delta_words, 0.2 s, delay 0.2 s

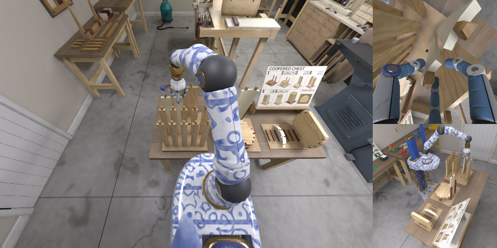R -49 569 548, -1 100 0, 0 0 100, 41, tips 0 -29 146, 25 15 146, -23 14 147. Base. Head 0 58. Camera 861, 0 85 53, 100 0 0

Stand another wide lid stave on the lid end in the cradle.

R down 2 tipaway 0 close 14t500507500i493496500m507496500 B500500500
